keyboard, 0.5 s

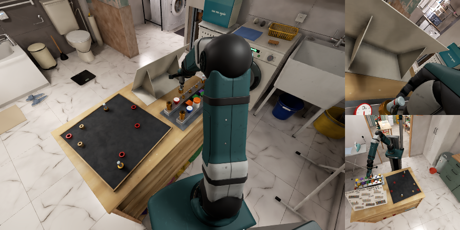R 50 593 683, 0 100 0, -10 0 100, 4, tips 15 33 123, 16 58 125, 6 45 63. Base. Head -18 52. Camera 778, 0 79 62, 100 0 0

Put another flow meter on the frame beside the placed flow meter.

> d77 r1 w86 e7 x4
